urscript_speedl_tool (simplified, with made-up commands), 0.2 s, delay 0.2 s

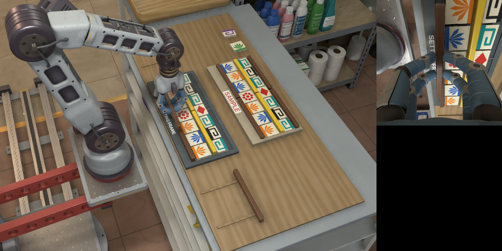R -54 1087 995, 0 100 0, 94 0 35, 9, tips 19 -11 147, 18 14 147, -18 12 146, -18 -13 146. Base. Camera 1165, 0 77 64, 100 0 0

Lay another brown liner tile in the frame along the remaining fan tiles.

speedl(in_tool([0.099, 0.007, 0.026, 0.00, -0.01, -0.04]), a=5)
rq_move(255)
set_thumb([0.000, 0.000, 0.000])
set_index([0.000, 0.000, 0.000])
set_middle([0.000, 0.000, 0.000])
set_ring([0.000, 0.000, 0.000])
set_base([0.000, 0.000, 0.00])
